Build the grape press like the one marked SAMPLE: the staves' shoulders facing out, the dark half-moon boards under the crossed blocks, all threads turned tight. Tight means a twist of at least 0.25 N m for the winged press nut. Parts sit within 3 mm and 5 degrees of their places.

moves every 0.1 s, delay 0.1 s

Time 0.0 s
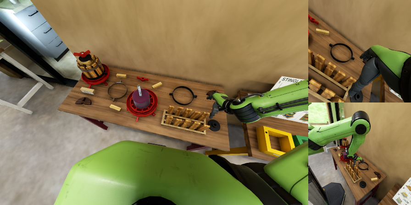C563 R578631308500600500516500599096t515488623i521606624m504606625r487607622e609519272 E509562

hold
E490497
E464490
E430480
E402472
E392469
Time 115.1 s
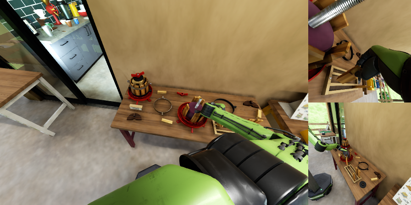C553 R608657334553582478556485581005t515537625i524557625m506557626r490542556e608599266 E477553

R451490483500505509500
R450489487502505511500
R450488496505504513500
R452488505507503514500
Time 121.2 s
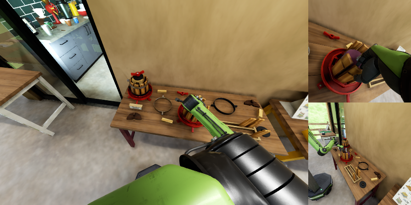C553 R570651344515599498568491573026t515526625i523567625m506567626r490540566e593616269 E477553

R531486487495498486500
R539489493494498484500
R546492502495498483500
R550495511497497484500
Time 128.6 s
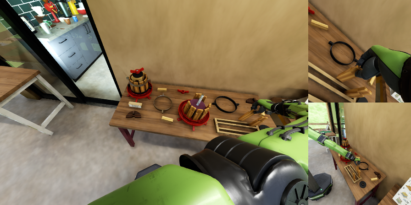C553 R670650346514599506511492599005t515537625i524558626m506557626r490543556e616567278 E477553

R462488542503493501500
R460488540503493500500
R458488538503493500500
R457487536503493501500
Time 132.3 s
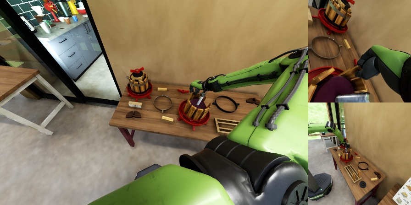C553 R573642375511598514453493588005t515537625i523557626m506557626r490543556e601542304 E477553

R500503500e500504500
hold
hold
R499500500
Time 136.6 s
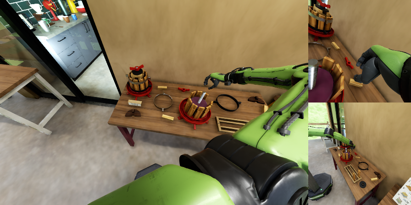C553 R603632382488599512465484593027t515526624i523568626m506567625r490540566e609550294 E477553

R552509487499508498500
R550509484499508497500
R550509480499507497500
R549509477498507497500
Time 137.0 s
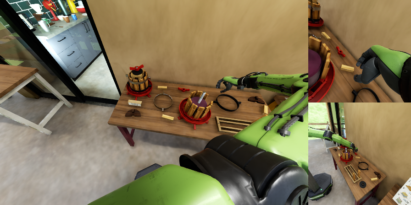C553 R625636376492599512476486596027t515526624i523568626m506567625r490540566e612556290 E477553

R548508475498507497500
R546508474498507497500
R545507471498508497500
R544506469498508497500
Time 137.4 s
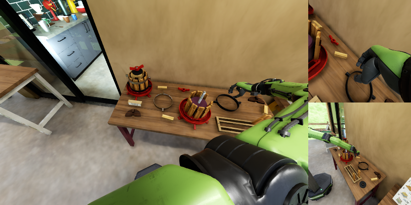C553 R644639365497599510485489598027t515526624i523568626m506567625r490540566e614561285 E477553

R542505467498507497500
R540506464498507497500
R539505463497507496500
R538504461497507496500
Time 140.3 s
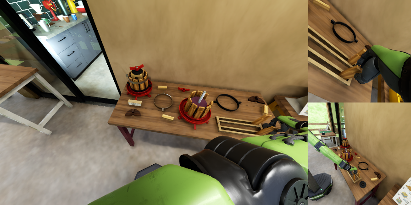C553 R688654312516599497518500598014t515531624i524559626m506561625r490540566e618576265 E477553

Rt500504500i500493499m500495500
Rt501500500i500497500m500495500
Ri499499500m500495500
Rt500504499i499497499m500499499
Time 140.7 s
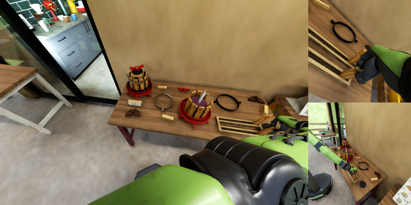C553 R688654312516599497518500598008t515532625i525554626m506556626r490540566e618576265 E477553

Rt500510497i499496498m500499498r500500499
Rt501514496i499494498m500498498r500500497
Rt501514496m499495498
Ri498493498r500500497
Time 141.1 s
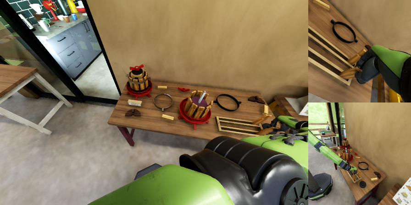C553 R688654312516599497518500598006t515534624i524554626m507556625r490540564e618576265 E477553

Ri498493497r500500497
hold
Rr500500497
R500499500
R499494500r500501497e500494500
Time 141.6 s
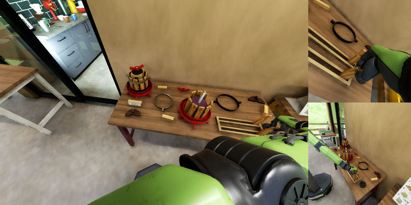C553 R688654312516599497518500598005t514534624i524554626m506556625r490540560e618576265 E477553

R499487500e500488500
R499483500e500484500
R499487500m500495497r500501498e500487500
hold
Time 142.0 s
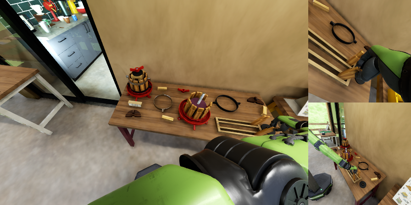C553 R688654312516599497517500598005t514534624i524554626m506556625r490541558e618575265 E477553

R500499500
Rr500501499
hold
hold
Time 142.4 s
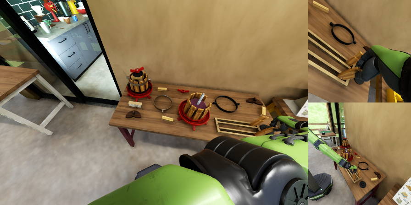C553 R688654312516599497518500598005t514534624i524554626m506556625r490542556e618576265 E477553

R496493505500498502500
R491489512500497504500
R482490521501495506500
R474495528501493507500
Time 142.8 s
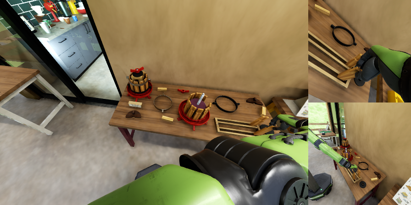C553 R685652315512599498515501599005t514534624i524554626m506556625r490543556e618574268 E477553

R470497533502491507500
R469496535502490506500
R468494538502490504500
R466492540503490503500
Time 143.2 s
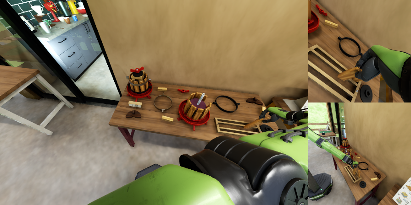C553 R673650329503600501502499600005t514534624i524554626m506556625r490543556e617570273 E477553

R464491541503490502500
R464490541503489502500
R464488542504489501500
R463487540504489500500
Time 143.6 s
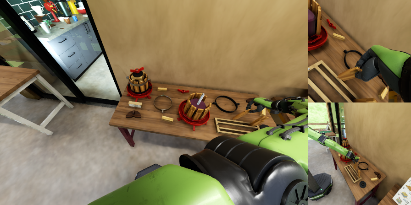C553 R659647346500600505487495599005t514534624i524554626m506556625r490543556e616566279 E477553

R462486539504489500500
R461485537504490499500
R460485535504490499500
R458482534504489498500
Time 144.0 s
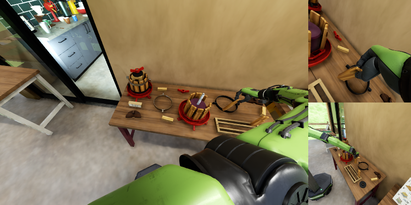C553 R643641362500599510473490596005t514534624i524554626m506556625r490543556e614560286 E477553

R457483532504488498500
R456482531504489498500
R455482528504489498500
R453482525504488498500
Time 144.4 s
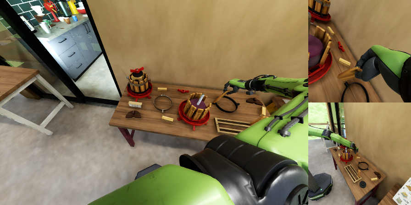C553 R625635376501599516457486589005t514534624i524554626m506556625r490543556e611554292 E477553

R451482522504488498500
R450482520504488497500
R449483516503487497500
R447485511503487497500
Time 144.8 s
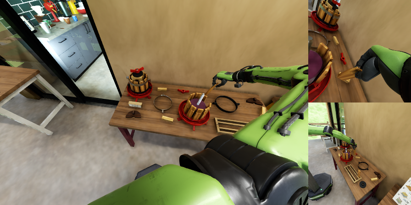C553 R605627385502598521442484580005t514534624i524554626m506556625r490543556e607546297 E477553

R445489506502487497500
R445492500502486497500
R446497492500485497500
R448503485498486498500
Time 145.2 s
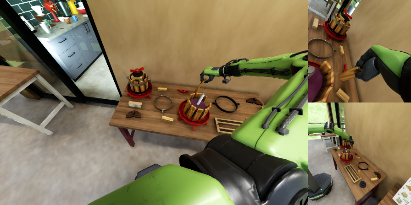C553 R583623387503597524427485567005t514534624i524554626m506556625r490543556e603539301 E477553

R452511477496486498500
R459518472495487497500
R471525470494489497500
R484528471494492496500
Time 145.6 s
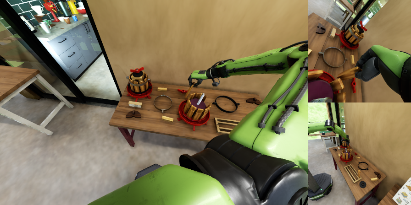C553 R564629377503598519415493552005t514534624i524554626m506556625r490543556e599537305 E477553

R495525477496495496500
R501519484498498496500
R502511492499499498500
R501504497
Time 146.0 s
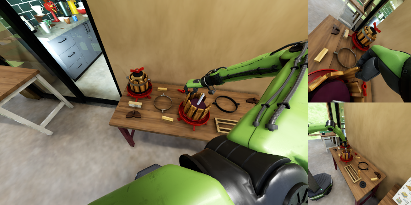C553 R563639369507599514412500547005t514534624i524554626m506556625r490543556e599538306 E477553

hold
hold
R501501500499502500500
R502502500499503500500
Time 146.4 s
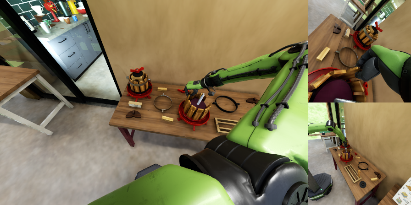C553 R563639368507599514412500547005t514534624i524554626m506556625r490543556e599538306 E477553

R503503499499504500500
R503504499499505500500
R503504499499504500500
R502503499499503500500
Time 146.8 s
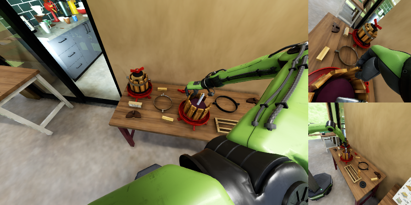C553 R564640368508599512415501552005t514534624i524554626m506556625r490543556e599539306 E477553

R501501500500502500500
hold
hold
R500500500
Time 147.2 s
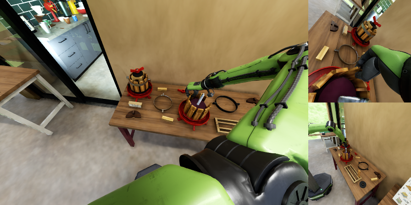C553 R565641368508599511416501554005t514534624i524554626m506556625r490543556e599539306 E477553

hold
hold
R500501500
R500506500e500506500
R500510500e500510500
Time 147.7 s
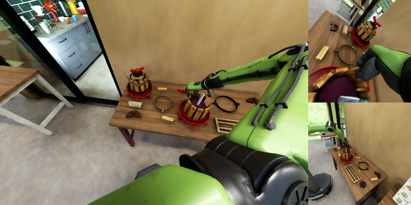C553 R565641368508599511416501554005t514534624i524554626m506556625r490543556e599539306 E477553

R500509500e499509501
hold
hold
hold
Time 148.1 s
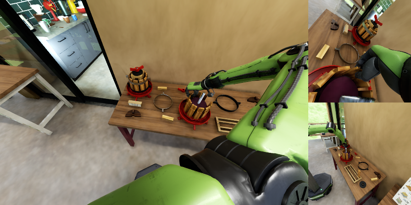C553 R565641368508599511416501554005t514534624i524554626m506556625r490543556e599539306 E477553

R499501499
R499505500e500505500
R500509500e500509500
R500508501e499508501
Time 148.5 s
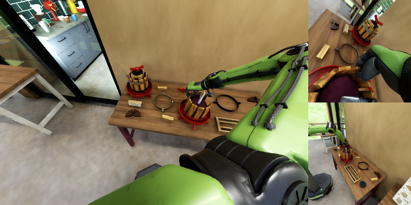C553 R565641368508599511416501554005t514534624i524554626m506556625r490543556e599539306 E477553

hold
hold
hold
hold
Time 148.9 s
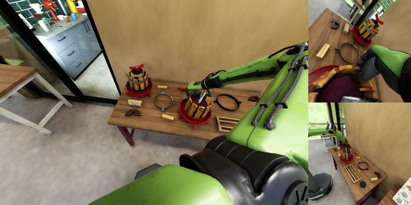C553 R565641368508599511416501554005t514534624i524554626m506556625r490543556e599539306 E477553

hold
Rt501507498i499496499m500497499
Rt500501500i500499500m500499500
Rt500499500i500501500m500501500
Rt500497500i500503500m500503500
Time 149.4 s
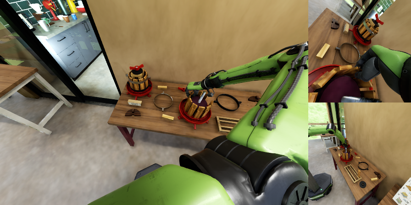C553 R565641368508599511416501554008t514533625i524555626m506557626r490543556e599539306 E477553

Rt500497500i500504500m500504500
Rt500493500i500510500m500508500r500499502
Rt501494500i500510500m500508500r500499505
Rt501496500r500498508
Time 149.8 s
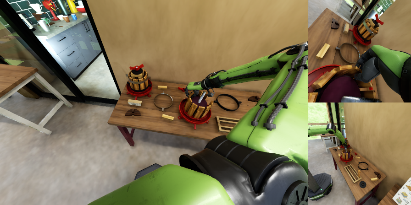C553 R565641368508599511416501554021t514527625i524563626m506564625r490542558e599539306 E477553

Rm500503500r500498506
Rr500499505
Rm500501500r500500503
hold
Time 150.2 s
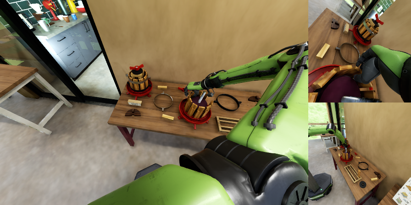C553 R565641368508599511416501554026t515526625i524567626m506567625r490540565e599539306 E477553

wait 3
R500498499
R500492499e500492500
R500484500e500484500
R499479500e500479500
